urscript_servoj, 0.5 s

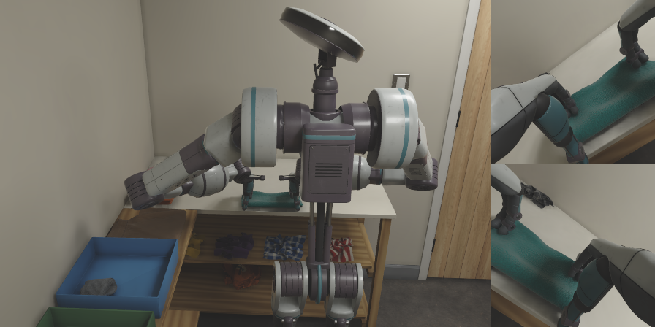R joints 56 30 -84 110 5 -78 80, 590 30 834, 14 0 -99, 99 6 14, 75, tips 17 -20 149, 30 75 155, 6 76 154. L joints 28 54 -48 116 13 -56 56, 583 243 833, 13 0 -99, -99 8 -13, 75, tips 16 20 149, 30 -75 155, 6 -75 154. Torso joints 561. Base. Camera -1253 176 1815, 91 4 -41, 4 -100 0
servoj([0.9718, 0.5310, -1.4595, 1.9150, 0.0948, -1.3559, 1.4034]) # right
rq_move(94) # right
set_thumb([0.017, -0.020, 0.149]) # right
set_index([0.030, 0.075, 0.155]) # right
set_middle([0.006, 0.076, 0.154]) # right
servoj([0.4815, 0.9460, -0.8377, 2.0223, 0.2330, -0.9843, 0.9807]) # left
rq_move(94) # left
set_thumb([0.016, 0.020, 0.149]) # left
set_index([0.030, -0.075, 0.155]) # left
set_middle([0.006, -0.075, 0.154]) # left
set_torso([0.561])
set_base([0.000, 0.000, 0.0000])

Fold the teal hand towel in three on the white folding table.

servoj([1.0097, 0.5373, -1.4166, 1.9296, 0.2467, -1.3794, 1.3434]) # right
rq_move(144) # right
set_thumb([0.021, 0.008, 0.153]) # right
set_index([0.030, 0.079, 0.155]) # right
set_middle([0.006, 0.079, 0.155]) # right
servoj([0.5514, 0.9550, -0.8391, 2.0348, 0.3802, -1.0700, 0.9165]) # left
rq_move(140) # left
set_thumb([0.022, -0.006, 0.153]) # left
set_index([0.030, -0.079, 0.155]) # left
set_middle([0.006, -0.079, 0.154]) # left
set_base([0.000, 0.000, 0.0001])
